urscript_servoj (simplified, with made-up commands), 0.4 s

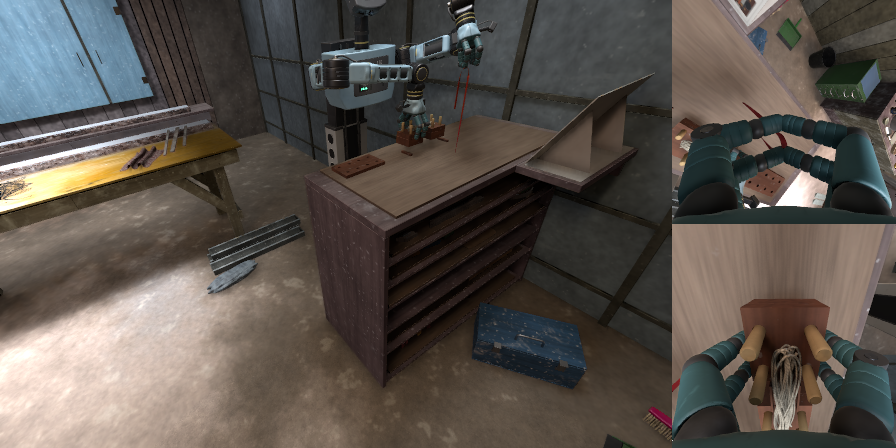R joints 101 24 -99 104 -82 83 79, 416 -29 974, 0 -1 -100, -100 -1 0, 64, tips 18 -39 131, 19 41 131, -19 41 131, -19 -39 131. L joints 104 21 -69 78 -101 94 16, 586 53 1208, 47 -17 -87, 65 -60 47, 0, tips 19 3 110, 19 -6 110, -19 -5 109, -19 5 109. Torso joints 696. Base. Camera 1291 -927 1403, -71 41 -57, 54 83 -8
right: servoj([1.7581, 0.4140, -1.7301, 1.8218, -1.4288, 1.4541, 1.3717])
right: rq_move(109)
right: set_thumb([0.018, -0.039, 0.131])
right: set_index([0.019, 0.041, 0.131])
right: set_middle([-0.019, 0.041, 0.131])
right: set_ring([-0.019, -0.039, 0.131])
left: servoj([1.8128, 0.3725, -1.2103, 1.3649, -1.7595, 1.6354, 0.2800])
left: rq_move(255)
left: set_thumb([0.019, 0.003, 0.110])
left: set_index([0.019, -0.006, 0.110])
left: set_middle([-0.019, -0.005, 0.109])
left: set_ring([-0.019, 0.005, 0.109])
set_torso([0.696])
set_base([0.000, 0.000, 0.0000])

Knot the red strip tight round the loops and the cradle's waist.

right: servoj([1.7985, 0.7359, -1.7771, 1.9973, -1.4400, 1.4564, 1.2234])
right: rq_move(142)
right: set_thumb([0.018, -0.008, 0.122])
right: set_index([0.019, -0.008, 0.114])
right: set_middle([-0.019, -0.007, 0.114])
right: set_ring([-0.019, 0.009, 0.113])
left: servoj([1.8132, 0.3729, -1.2102, 1.3660, -1.7594, 1.6363, 0.2808])
left: set_thumb([0.019, -0.011, 0.096])
left: set_index([0.019, 0.014, 0.088])
left: set_middle([-0.019, 0.015, 0.088])
left: set_ring([-0.019, -0.015, 0.088])
